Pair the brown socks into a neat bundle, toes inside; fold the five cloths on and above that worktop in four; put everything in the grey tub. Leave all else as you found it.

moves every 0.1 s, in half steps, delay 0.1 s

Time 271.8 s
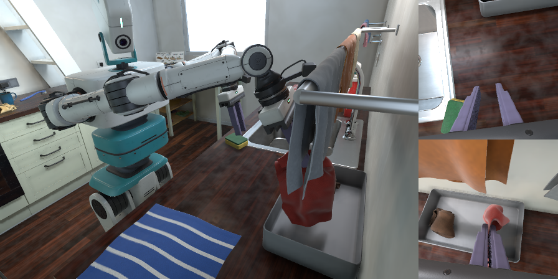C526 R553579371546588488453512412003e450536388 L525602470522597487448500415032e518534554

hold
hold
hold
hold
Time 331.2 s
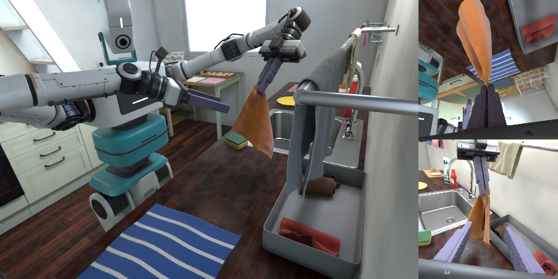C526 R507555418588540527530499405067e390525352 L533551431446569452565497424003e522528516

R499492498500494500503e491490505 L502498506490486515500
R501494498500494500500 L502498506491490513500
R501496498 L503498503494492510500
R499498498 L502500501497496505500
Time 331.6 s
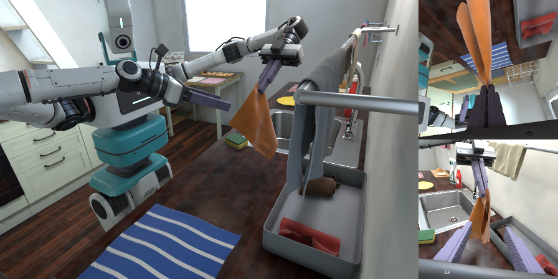C526 R507554417586540531534500406070e388524352 L534551433444559442572500431003e524531525

hold
hold
hold
hold
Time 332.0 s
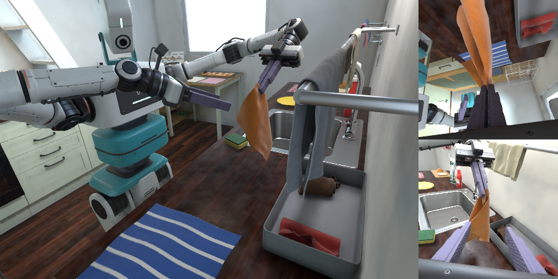C526 R507554417586540531534500406070e388523352 L534551433444558441573500431003e524532527

hold
hold
hold
hold
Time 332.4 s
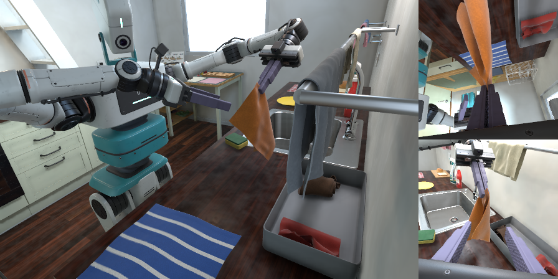C526 R507554417586540531534500406070e388523352 L534551433444558441573500431003e524532526

hold
hold
hold
hold
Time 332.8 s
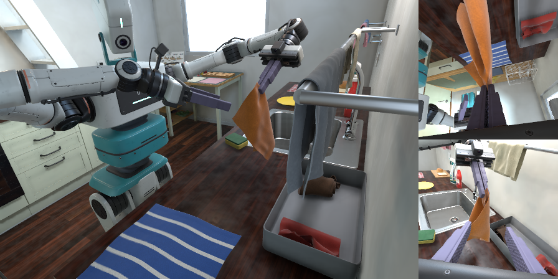C526 R507554417586540531534500406070e388524352 L534551433444558441573500431003e524532526

hold
hold
hold
hold
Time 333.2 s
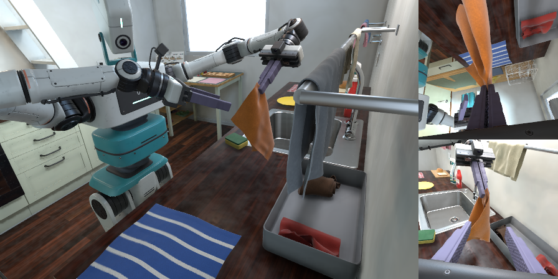C526 R507554417586540531534500406070e388523352 L534551433444558441573500431003e524532526

hold
hold
hold
hold
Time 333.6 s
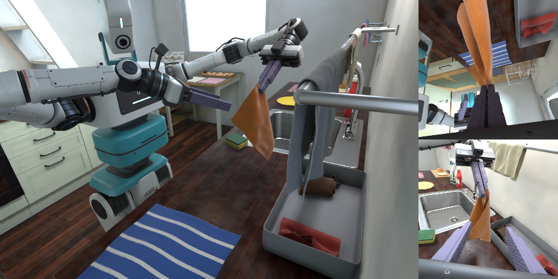C526 R507554417586540531534500406070e388523352 L534551433444558441573500431003e524532526

hold
hold
hold
hold
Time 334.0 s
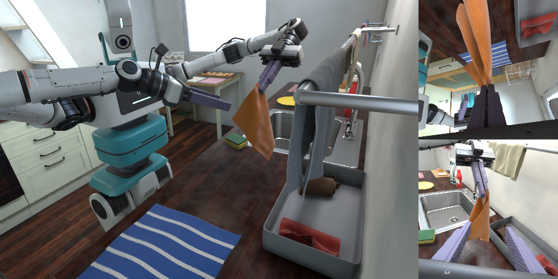C526 R507554417586540531534500406070e388523352 L534551433444558441573500431003e524532526

hold
hold
hold
hold
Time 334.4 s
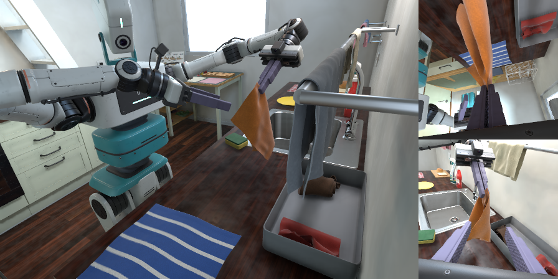C526 R507554417586540531534500406070e388523352 L534551433444558441573500431003e524532526

hold
R502500501 L500500500501502498500
R505498503500498500497 L498502499505506495500
R507498504 L499502496506508490500
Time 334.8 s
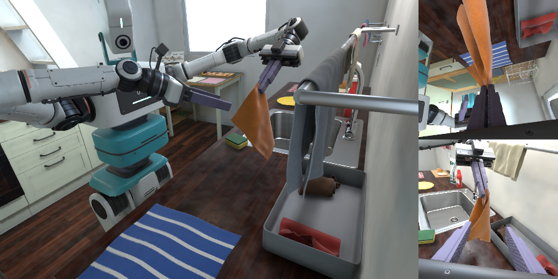C526 R507554417586540532535500406070e388523352 L534551433444559442572500430003e524532526

R510496506 L499502496507512488500
R510496508 L499504498509514487500
R512496507501500502493 L499504496510514485500
R512496507 L499504496510514485500
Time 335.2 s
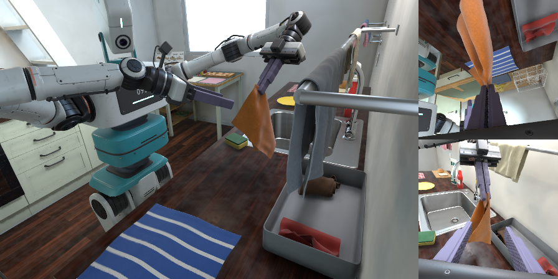C526 R509553419586541532535500406062e390522353 L534552432445567451565498424003e523529519

R512494507498502501497 L497502497510516485500
R512496507 L499504496510516485500
R512494507500500500497 L499504496510514485500
R512496507 L499502498510514485500
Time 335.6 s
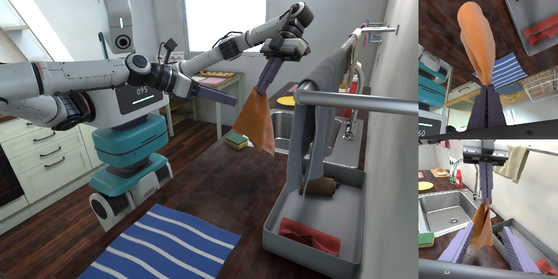C526 R512552420586541531534499406056e394521355 L534552431448577463555497417003e520526508

R511496509 L501502498510516485500
R511496509 L501504496510516485500
R512496507500500500495 L499504496510514485500
R509496504 L499504498507512488500e475480463
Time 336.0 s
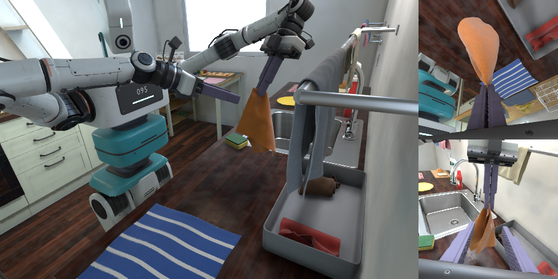C526 R515551422585542531535500406051e397519356 L534553430454585475545498411003e515523497

R505496505 L500502500506508492500e473478470
R505496503 L500500500504506493500e476478473
R505498503 L499500498502506493500e479482475
R505498503 L502500499504506493500
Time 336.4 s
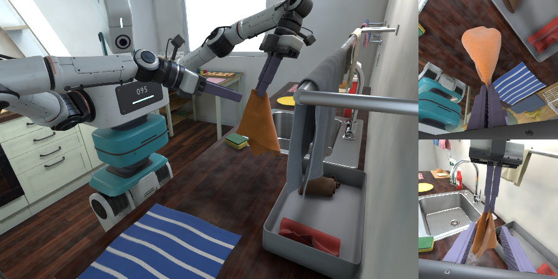C526 R516550423585542531535500406051e399519356 L534553430458589482539499408003e509519490

R505498503 L500502500504506493500e485492483
hold
hold
hold
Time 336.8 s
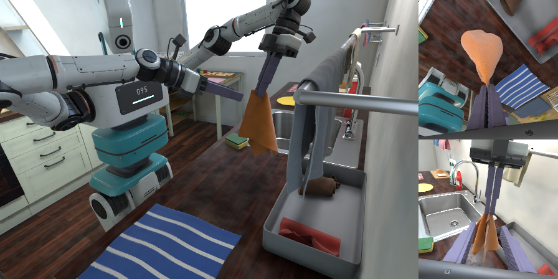C526 R517550424585541531535500406051e400518357 L534553430461591485536499407003e506517487

hold
R500500500
hold
hold
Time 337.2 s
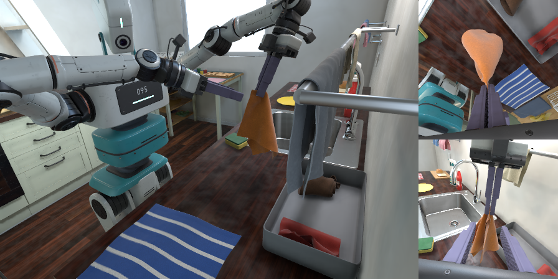C526 R517550424585541531535500406051e400518357 L534554430461591485536500407003e506517487

hold
hold
hold
hold
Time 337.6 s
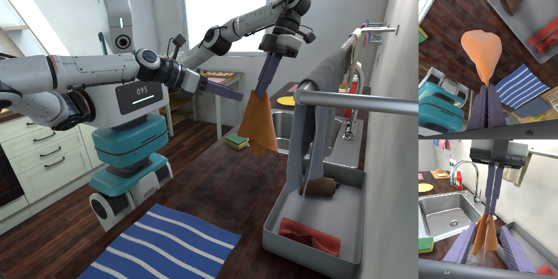C526 R517550424585541531535500406051e400518357 L534554430461591485536499407003e506517487

hold
hold
hold
hold
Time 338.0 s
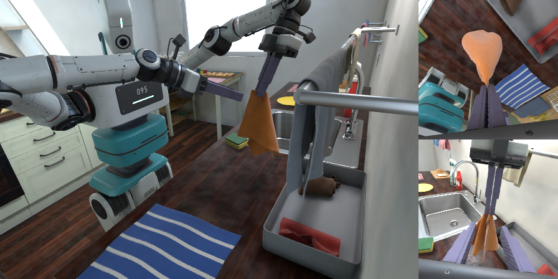C526 R517550424585541531535500406051e400518357 L534554430461591485536499407003e506517487

hold
hold
hold
hold
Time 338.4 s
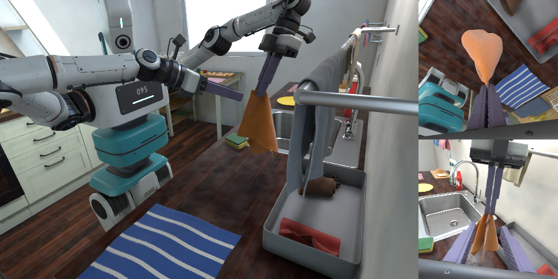C526 R517550424585541531535500406051e400518357 L534554430461591485536499407003e506517487

hold
hold
hold
hold
hold
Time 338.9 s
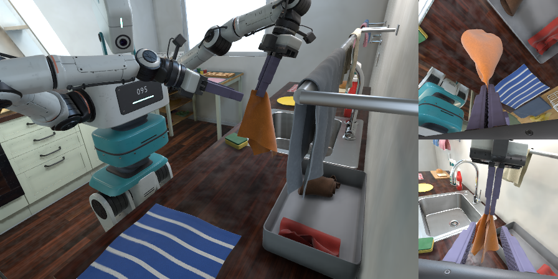C526 R517550424585541531535500406051e400518357 L534554430461591485536500407003e506517487

hold
hold
hold
hold
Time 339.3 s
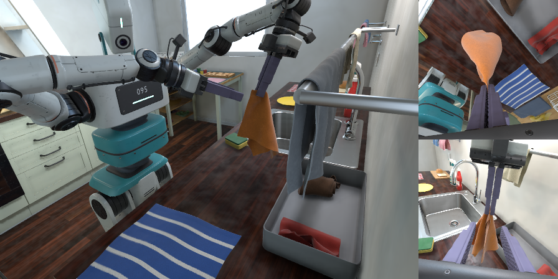C526 R517550424585541531535500406051e400518357 L534554430461591485536500407003e506517487

hold
R507502502
R514506505501500502496
R521510509
R528512511500500500494
R532514512
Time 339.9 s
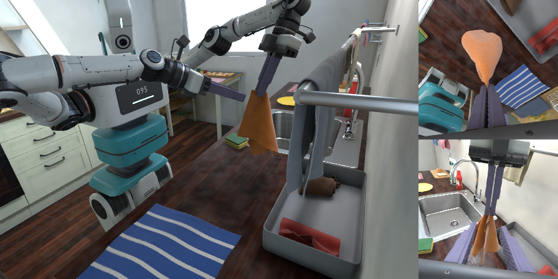C526 R520551425585542532535500406047e403518358 L534554430461591485536500407003e506517487

R532514510e532498512
R530514510
R530512510500500500496
R530514510
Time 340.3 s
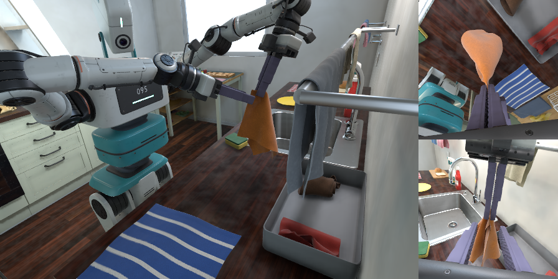C526 R527554427585542532535500406045e410518360 L534554430461591485536500407003e506517487

R530512510
R523510508
R516506506
hold
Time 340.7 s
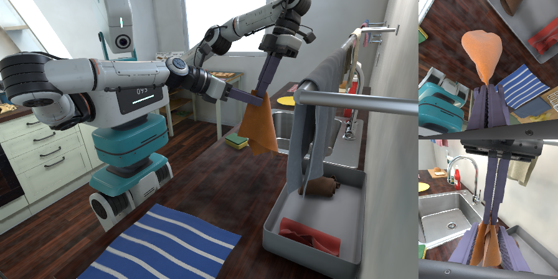C526 R533557429585542532535500406041e417520362 L534554430461591485536500407003e506517487

hold
R500500500
hold
R500500500500500500491
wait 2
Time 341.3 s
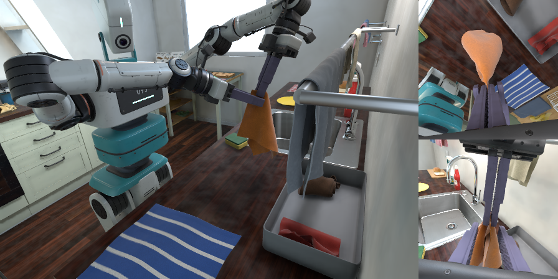C526 R534558430585542532535500406041e418520363 L534554430461591485536499407003e506517487

hold
hold
hold
R500500500500500500492
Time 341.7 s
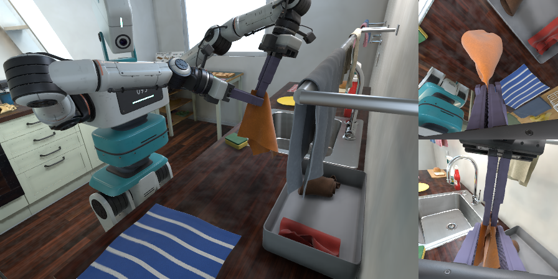C526 R534558430585542532535500406032e418520363 L534554430461591485536500407003e506517487

hold
R500500500500500500492
hold
R500500500500500500493
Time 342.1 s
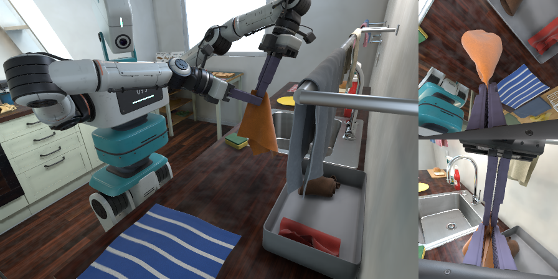C526 R534558430585542532535500406016e418520363 L534554430461591485536500407003e506517487

hold
hold
hold
hold
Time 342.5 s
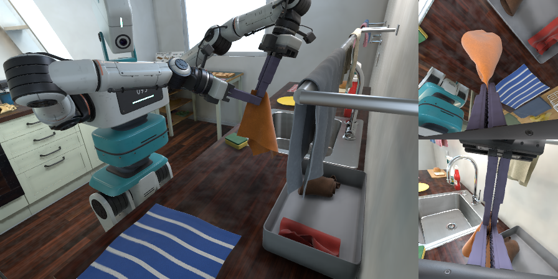C526 R534558430585542532535500406008e418520363 L534554430461591485536500407003e506517487

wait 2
R498502501
R498506499
R497508497
R495512497
R494514500
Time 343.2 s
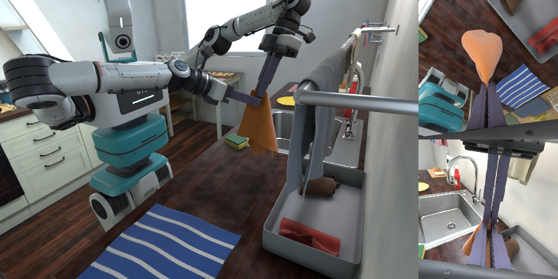C526 R533559430585542532535500406008e417521362 L534554430461591485536500407003e506517487

R493514498
R493514498
R493514498
R495514497
